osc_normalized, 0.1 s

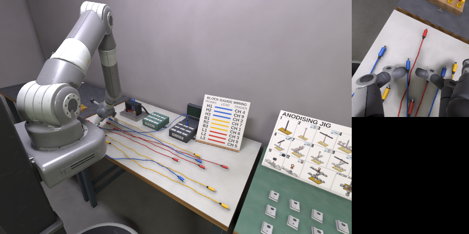R 408 427 47, -14 52 -84, 90 41 10, 22, tips 0 -23 158, 30 125 157, 0 22 160, -30 125 157. Camera -100 -551 667, 70 52 -49, 61 -79 4

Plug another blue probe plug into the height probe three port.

[0.004, -0.002, -0.040, 0.086, 0.022, 0.028, 0.71, 0.000, 0.000, 0.000, 0.000, 0.000, 0.000, 0.000, 0.000, 0.000, 0.000, 0.000, 0.000]
